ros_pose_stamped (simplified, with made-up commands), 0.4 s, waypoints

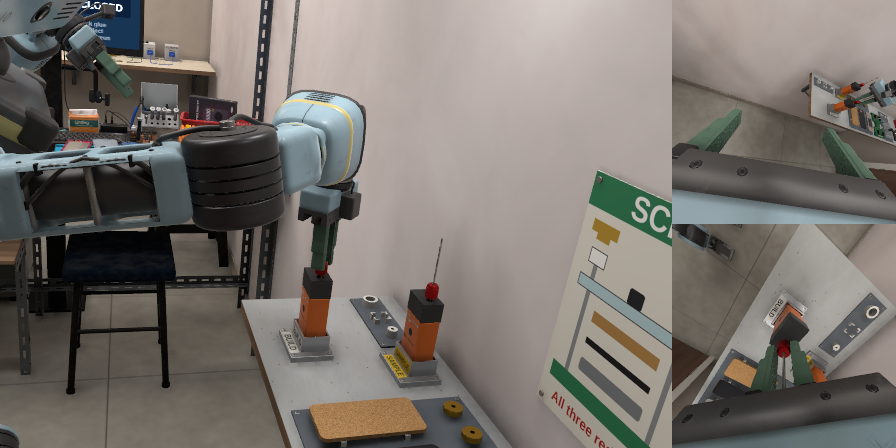R 587 -184 158, 0 -2 -100, 76 65 -1, 18. L 374 357 315, 66 -38 -65, -18 -92 35, 110. Base. Camera 170 -1001 552, 44 83 -34, 90 -43 12
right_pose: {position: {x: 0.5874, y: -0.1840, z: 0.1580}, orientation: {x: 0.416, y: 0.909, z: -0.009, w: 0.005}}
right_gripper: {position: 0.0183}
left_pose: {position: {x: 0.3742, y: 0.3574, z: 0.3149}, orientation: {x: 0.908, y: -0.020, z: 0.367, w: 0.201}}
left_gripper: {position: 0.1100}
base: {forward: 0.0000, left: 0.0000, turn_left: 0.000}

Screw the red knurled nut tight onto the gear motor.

right_pose: {position: {x: 0.5876, y: -0.1837, z: 0.1578}, orientation: {x: 0.768, y: 0.641, z: -0.007, w: 0.008}}
right_gripper: {position: 0.0106}
left_pose: {position: {x: 0.3742, y: 0.3573, z: 0.3150}, orientation: {x: 0.908, y: -0.020, z: 0.367, w: 0.201}}
base: {forward: 0.0000, left: -0.0001, turn_left: 0.000}
